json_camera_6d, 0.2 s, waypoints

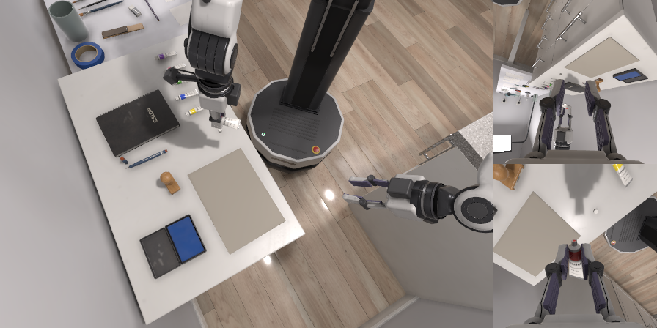R -66 -110 643, -5 35 94, 22 -91 35, 18. L 237 58 589, -60 -4 80, -43 86 -28, 30. Camera 753, 5 -35 -94
{"right": {"position": [-0.066, -0.110, 0.643], "rotation": [-0.974, -0.225, 0.027, 0.221, -0.911, 0.350], "gripper": 0.018}, "left": {"position": [0.237, 0.058, 0.589], "rotation": [0.677, 0.514, 0.527, -0.432, 0.857, -0.281], "gripper": 0.030}}

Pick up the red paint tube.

{"right": {"position": [-0.032, -0.091, 0.611], "rotation": [-0.921, -0.377, 0.095, 0.386, -0.858, 0.339], "gripper": 0.017}, "left": {"position": [0.198, 0.038, 0.593], "rotation": [0.661, 0.075, 0.747, -0.178, 0.982, 0.059], "gripper": 0.030}}
